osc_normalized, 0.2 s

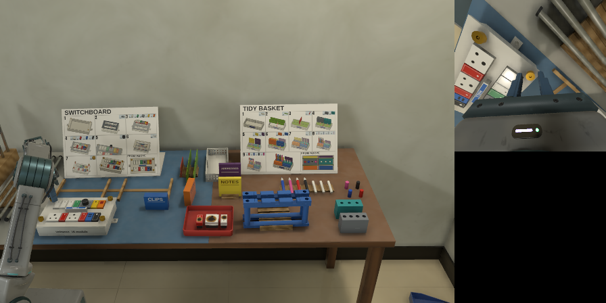R -46 547 73, 1 0 -100, -74 67 0, 32. Base. Camera 727 -670 1064, -6 84 -54, 100 6 -2

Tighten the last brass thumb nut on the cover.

[-0.001, -0.003, -0.006, -0.010, -0.009, 0.718, 0.42, 0.000, 0.000, 0.000]
